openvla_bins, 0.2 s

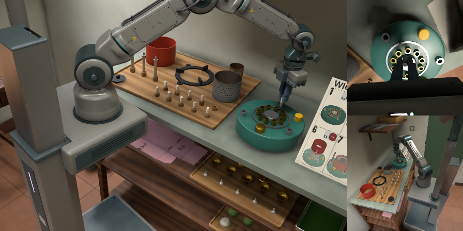R 385 -64 1207, -5 81 59, 40 56 -73, 10. Base. Camera 786, 4 -81 -59

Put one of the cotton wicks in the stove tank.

134 134 130 128 128 128 15 128 128 128
